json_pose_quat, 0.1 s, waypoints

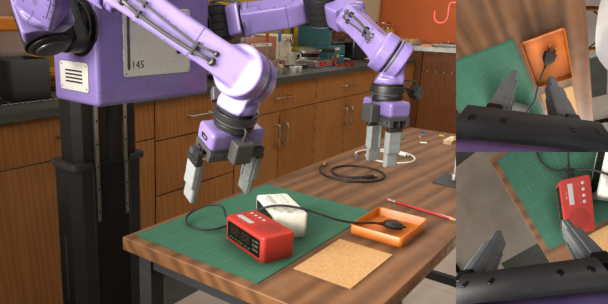R 495 -190 145, -33 11 -94, 31 95 0, 94. L 594 202 144, 0 0 -100, 89 -45 0, 47. Base. Camera 1075 -829 427, -64 73 -25, 75 66 2
{"right": {"position": [0.495, -0.190, 0.145], "rotation": [0.173, -0.154, -0.972, -0.027], "gripper": 0.094}, "left": {"position": [0.594, 0.202, 0.144], "rotation": [0.000, -0.852, -0.523, -0.001], "gripper": 0.047}, "base": [0.000, 0.000, 0.000]}

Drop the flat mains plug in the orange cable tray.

{"done": true}
